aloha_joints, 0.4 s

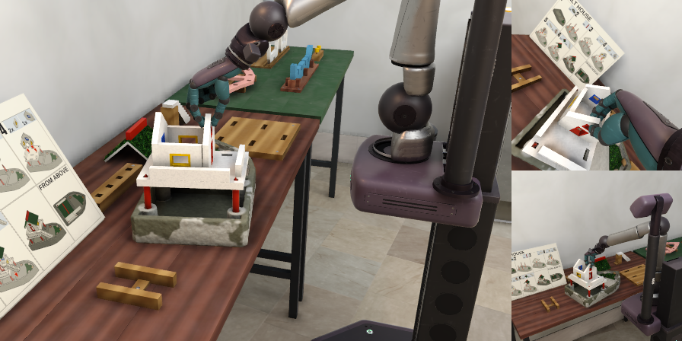R joints -2 0 27 115 -22 28 31, 450 202 238, 5 0 -100, 96 26 4, 7, tips 14 35 124, 23 57 125, 6 57 125, -10 43 56, -22 42 51. Torso joints 646. Camera 50 1208 635, 25 -87 -43, -96 -29 1
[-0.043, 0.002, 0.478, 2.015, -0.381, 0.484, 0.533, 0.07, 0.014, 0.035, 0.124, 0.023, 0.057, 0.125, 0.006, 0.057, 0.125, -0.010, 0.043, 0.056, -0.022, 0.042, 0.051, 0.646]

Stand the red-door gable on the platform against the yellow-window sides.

[-0.044, -0.002, 0.478, 2.015, -0.376, 0.487, 0.529, 0.10, 0.015, 0.033, 0.124, 0.023, 0.060, 0.125, 0.006, 0.060, 0.125, -0.010, 0.043, 0.056, -0.021, 0.042, 0.051, 0.646]
